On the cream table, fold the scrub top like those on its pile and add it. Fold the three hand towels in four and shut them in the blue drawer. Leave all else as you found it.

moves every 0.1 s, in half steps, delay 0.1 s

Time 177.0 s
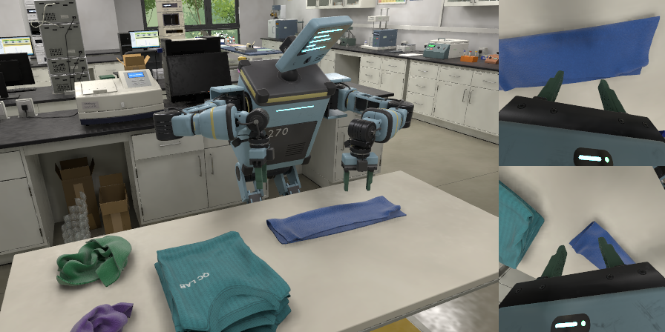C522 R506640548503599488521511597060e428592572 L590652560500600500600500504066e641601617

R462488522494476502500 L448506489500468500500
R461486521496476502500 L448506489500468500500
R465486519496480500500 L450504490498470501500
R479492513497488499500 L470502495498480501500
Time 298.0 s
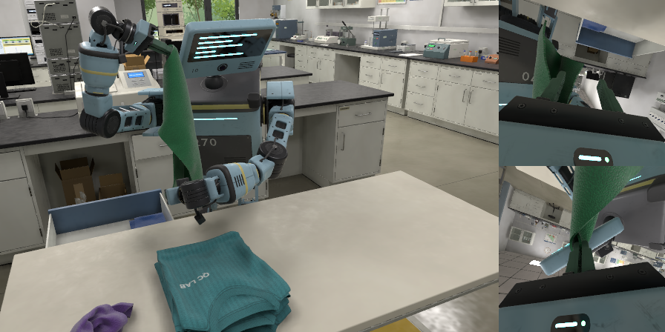C522 R440533567577547543437547562003e379581554 L438639537459538583410500456061e514616547

hold
hold
hold
hold
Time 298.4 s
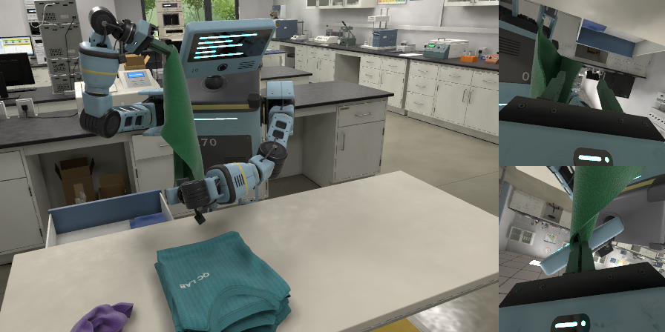C522 R440533567577547543437547562003e379581554 L438639537459538583410500456061e514616547

hold
hold
hold
hold
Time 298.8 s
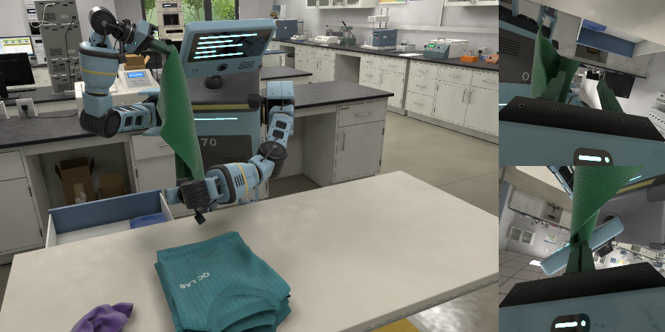C522 R440533567577547543437547562003e379581554 L438639537459538583410500456061e514616547

hold
hold
hold
hold
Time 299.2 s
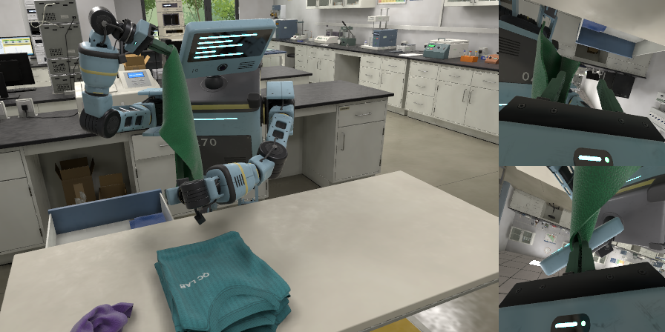C522 R440533567577547543437547562003e379581555 L438639537459538583410500456061e514616547

hold
hold
hold
hold
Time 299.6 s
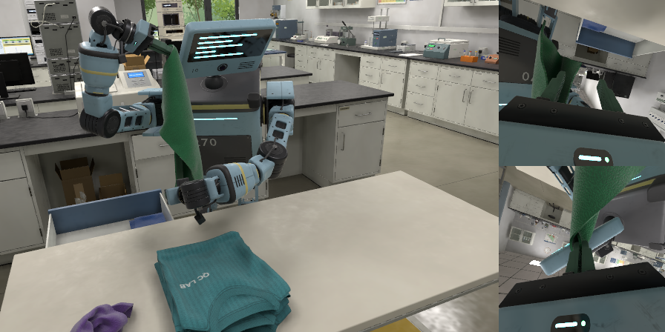C522 R440533567577547543437547562003e379581554 L438639537459538583410500456061e514616547

hold
hold
hold
hold
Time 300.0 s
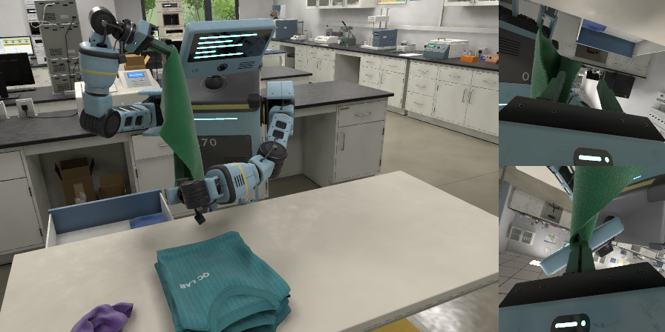C522 R440533567577547543437547562003e379581554 L438639537459538583410500456061e514616547

hold
hold
hold
hold
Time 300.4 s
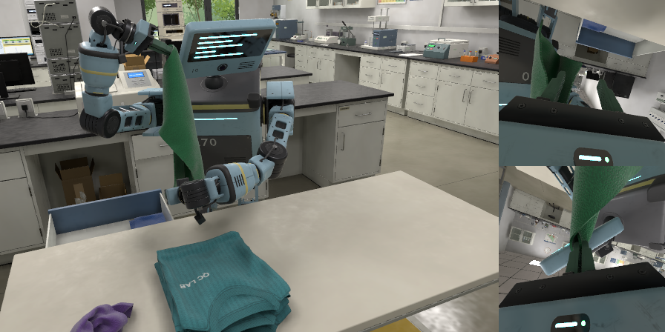C522 R440533567577547543437547562003e379581554 L438639537459538583410500456061e514616547

hold
hold
hold
hold
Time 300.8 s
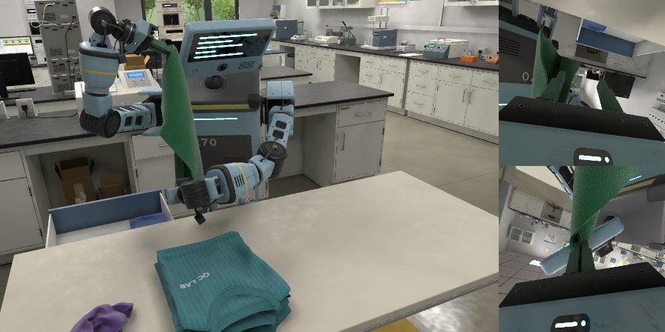C522 R440533567577547543437547562003e379581554 L438639537459538583410500456061e514616547

L496500517503508501500
L492500534504516500500
L489500541505520502500
L489500541503520503500
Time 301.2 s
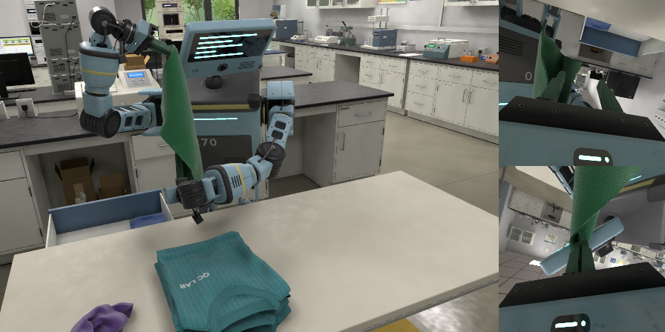C522 R440533567577547543437547562003e379581554 L437639541464536586408500461061e512617548

L489504541503514501500
L492508542
L492512542e526518500
L491512541
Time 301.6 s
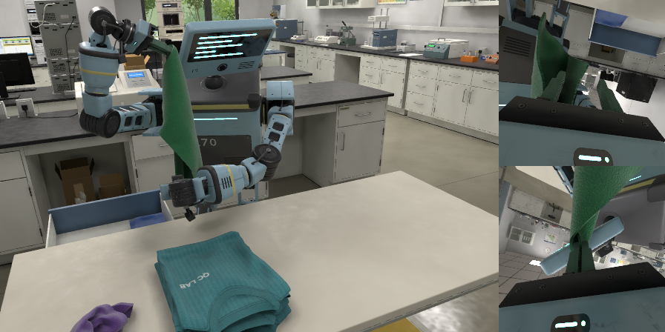C522 R440533567577547543437547562003e379581555 L435640550473534590404500471061e510620549

L491510541
L492510538
L495508524
hold
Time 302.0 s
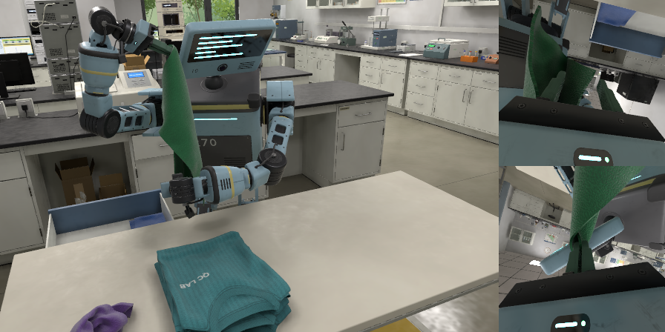C522 R440533567577547543437547562003e379581554 L433642559473534590404500471061e514624549

hold
hold
hold
hold
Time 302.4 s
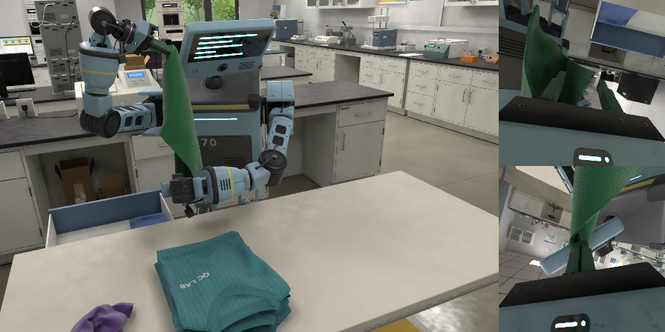C522 R440533567577547543437547562003e379581554 L433643560473534590404500471061e514625549

hold
hold
L501500502500500500492
hold
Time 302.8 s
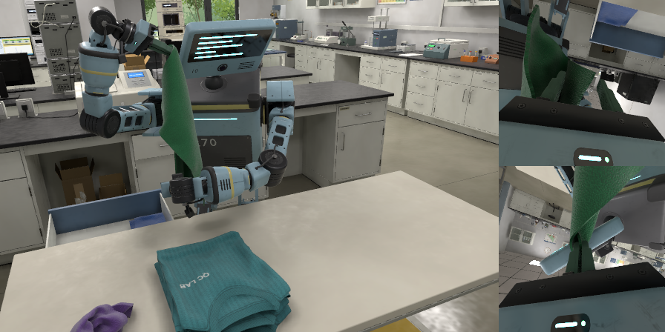C522 R440533567577547543437547562003e379581554 L433643560473534590404500471061e514625549

L500500500
L500500500500500500492
hold
L500500500500500500492
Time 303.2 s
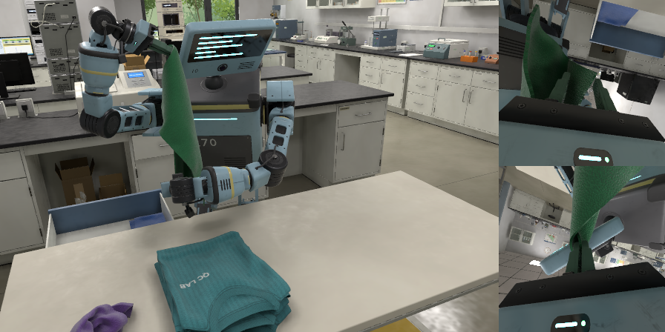C522 R440533567577547543437547562003e379581554 L433643560473534590404500471045e514625549

hold
L500500500500500500492
hold
L500500500500500500492
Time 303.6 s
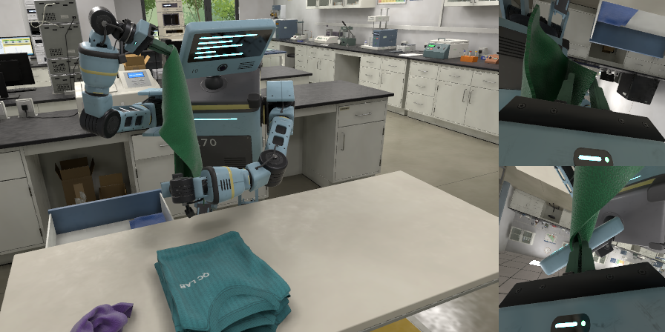C522 R440533567577547543437547562003e379581554 L433643560472534590404500471029e514625549

hold
L500500500500500500492
hold
L500500500500500500495
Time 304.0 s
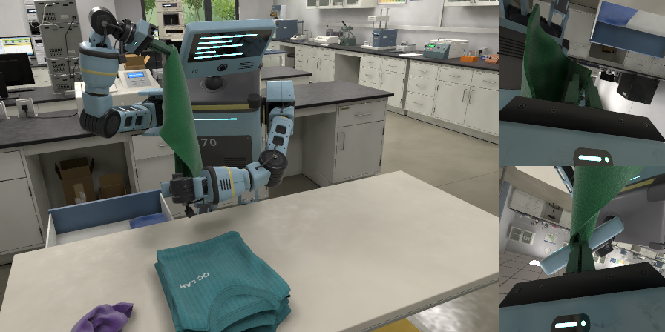C522 R440533567577547543437547562003e379581554 L433643560472534590404500471013e514625549

hold
L500500500500500500497
hold
hold
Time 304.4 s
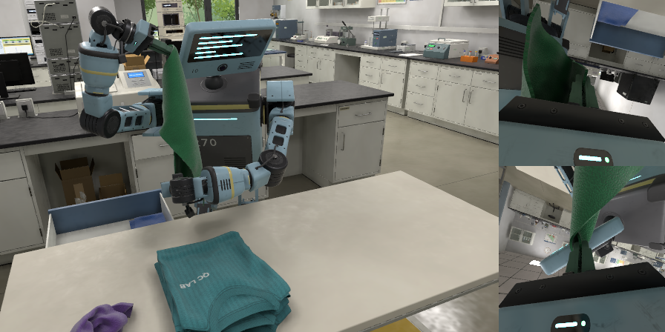C522 R440533567577547543437547562003e379581554 L433643560472534590404500471003e514625549

hold
hold
hold
hold
